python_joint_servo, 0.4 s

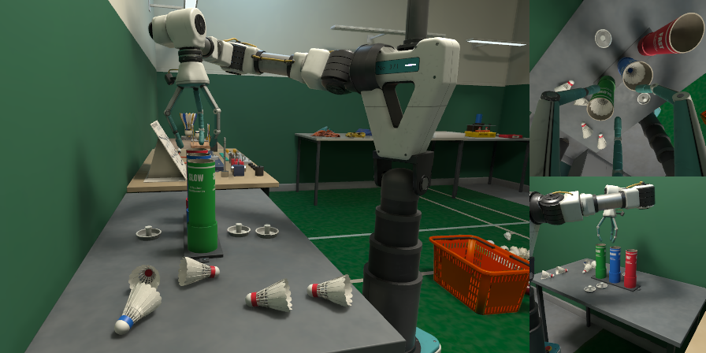R joints 119 70 -110 103 -77 94 40, 458 -332 281, -5 4 -100, -99 13 6, 78, tips 0 -45 199, 39 23 199, -39 23 199. Torso joints 318. Base. Camera 876 489 374, -61 -77 -20, -79 62 2
arm.servo_j([2.086, 1.220, -1.912, 1.795, -1.345, 1.647, 0.694])
arm.gripper.move(0.078)
arm.move_thumb(0.000, -0.045, 0.199)
arm.move_index(0.039, 0.023, 0.199)
arm.move_middle(-0.039, 0.023, 0.199)
torso.move(0.318)
base.move(0.000, 0.000, 0.000)

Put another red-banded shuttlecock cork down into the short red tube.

arm.servo_j([1.952, 0.896, -1.855, 1.548, -1.187, 1.629, 0.424])
arm.move_thumb(0.000, -0.046, 0.199)
